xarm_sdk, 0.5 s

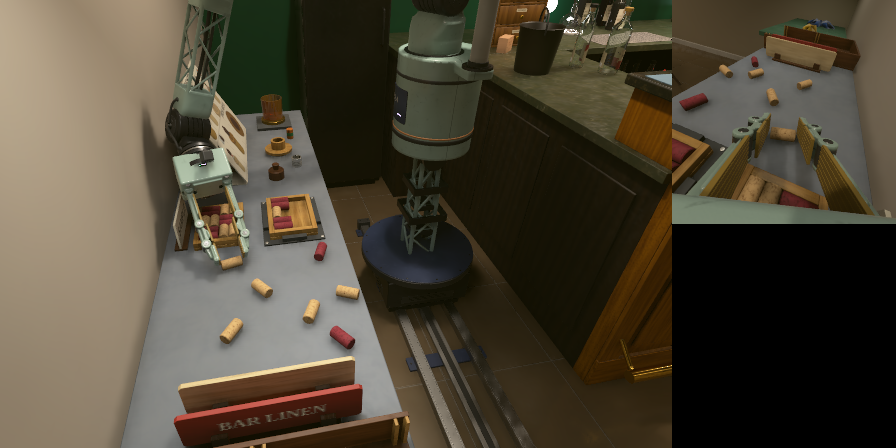R 734 614 43, -22 82 -53, 97 26 1, 50. Base. Camera 640 1371 625, -16 -80 -58, -98 20 -1
arm.set_servo_cartesian([733.8, 613.6, 43.2, 179.4, -58.0, 105.4])
arm.set_gripper_position(241)
base.move(0.0, 0.0, 0.0)

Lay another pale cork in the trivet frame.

arm.set_servo_cartesian([734.0, 614.6, 66.2, 179.4, -58.0, 101.9])
arm.set_gripper_position(190)
